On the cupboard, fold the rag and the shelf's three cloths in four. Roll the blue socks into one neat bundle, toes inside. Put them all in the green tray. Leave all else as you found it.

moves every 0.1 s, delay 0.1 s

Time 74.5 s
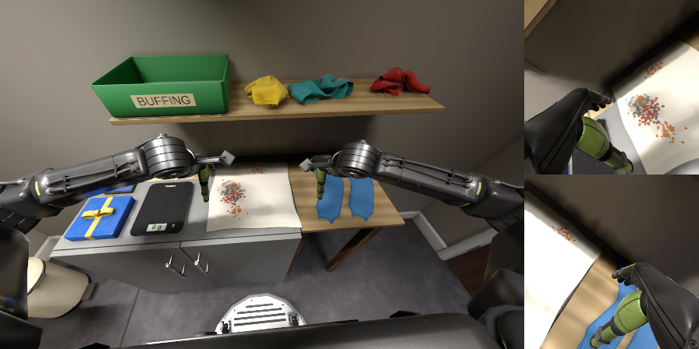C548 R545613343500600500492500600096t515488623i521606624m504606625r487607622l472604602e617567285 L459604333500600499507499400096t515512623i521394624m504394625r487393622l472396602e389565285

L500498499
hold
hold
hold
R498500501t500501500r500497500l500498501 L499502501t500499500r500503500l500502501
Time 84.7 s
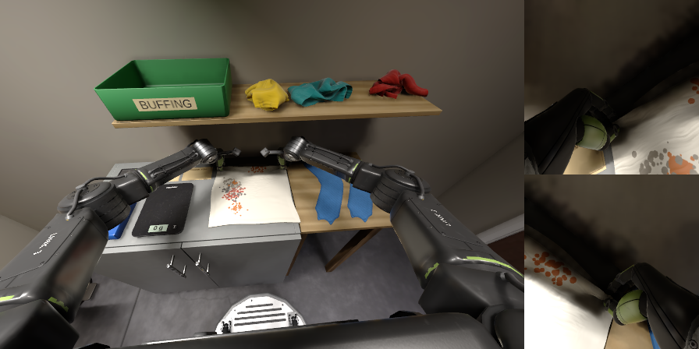C548 R522640389500600500493500600000t517544621i521560625m504558624r488554622l472557609e577581310 L453642386500600501508501400000t517457622i522442625m504444624r488447622l472445609e413580299

hold
hold
R501500497501500500500 L498501497501500501500
R501498495503500500500 L498499496502500501500
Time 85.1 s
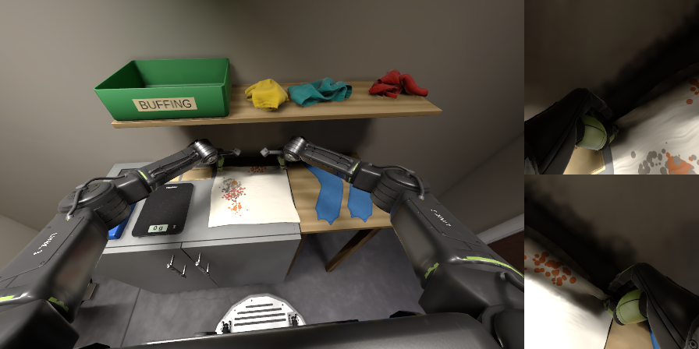C548 R522640389500600500493500600000t517544622i521560625m504558624r488554622l472556609e577581310 L453642386500600501508501400000t515456622i518442625m504445624r488448622l472446609e413580299

R501495493505499500500m501491497 L498495493505500501500
R501491491507499501500t503525487r500499500 L499491491507500501500
R500487489509500501500i499481493 L500488489509500501500
R500486488510500501500t502526487 L501486488510500500500
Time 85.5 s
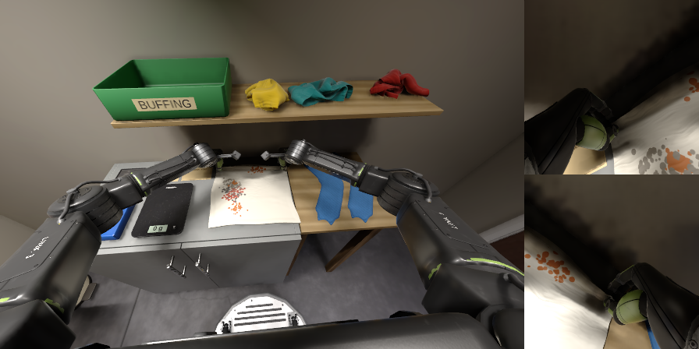C548 R522638387500600508492492599000t517544622i521560625m505557625r488554622l472556609e582582307 L453640383499600508508508401000t515456622i518442625m504445624r488448622l472446609e408580296

R501486488509500501500t502526486m500491496l500499500 L501486488509500500500
R501488488508500502500i498480492r500499500 L501488488508500501500
R500489487508500501500t502526486l500499500 L501490488508500501500
R501489486507500501500 L501489487507500500500
